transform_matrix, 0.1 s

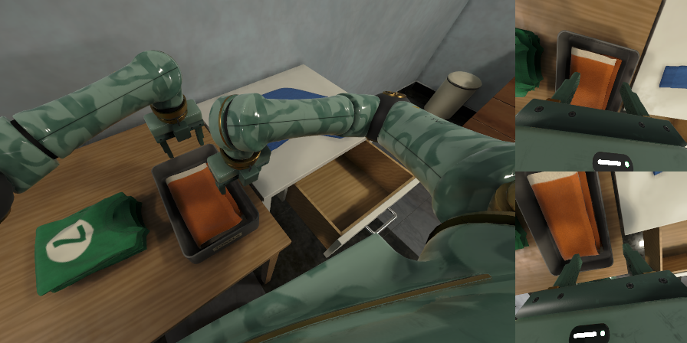R 392 -107 167, 20 2 -98, 11 -99 0, 75. L 552 -23 166, 13 2 -99, 11 -99 -1, 73. Base. Head -26 54. Camera 137 -32 571, 52 -25 -81, -44 -90 0
right matrix: 0.973 0.110 0.202 0.392 0.109 -0.994 0.019 -0.107 0.203 0.004 -0.979 0.167; gripper: 0.075
left matrix: 0.985 0.114 0.127 0.552 0.112 -0.993 0.022 -0.023 0.129 -0.007 -0.992 0.166; gripper: 0.073
base: 0.000 0.000 0.000
head: -0.451 0.950

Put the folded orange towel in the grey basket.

right matrix: 0.975 0.111 0.194 0.395 0.110 -0.994 0.013 -0.120 0.194 0.009 -0.981 0.186; gripper: 0.081
left matrix: 0.986 0.114 0.119 0.542 0.113 -0.993 0.015 0.002 0.120 -0.001 -0.993 0.189; gripper: 0.081
